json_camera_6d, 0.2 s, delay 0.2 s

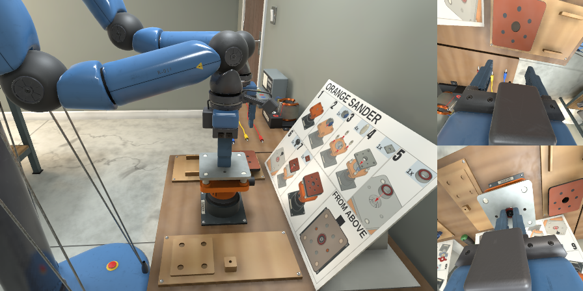R 13 29 600, -2 88 47, 3 -47 88, 15. L 57 -69 833, -1 88 47, -100 2 -7, 72. Base. Camera 443, 2 -88 -47
{"right": {"position": [0.013, 0.029, 0.600], "rotation": [-0.999, -0.032, 0.022, 0.034, -0.473, 0.880], "gripper": 0.015}, "left": {"position": [0.057, -0.069, 0.833], "rotation": [0.070, 0.475, -0.877, -0.997, 0.021, -0.068], "gripper": 0.072}, "base": [0.000, 0.000, 0.000]}

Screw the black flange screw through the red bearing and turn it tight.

{"right": {"position": [0.011, 0.035, 0.603], "rotation": [-0.998, -0.039, 0.039, 0.053, -0.472, 0.880], "gripper": 0.000}, "left": {"position": [0.057, -0.068, 0.834], "rotation": [0.070, 0.475, -0.877, -0.997, 0.021, -0.068], "gripper": 0.072}, "base": [0.000, 0.000, 0.000]}
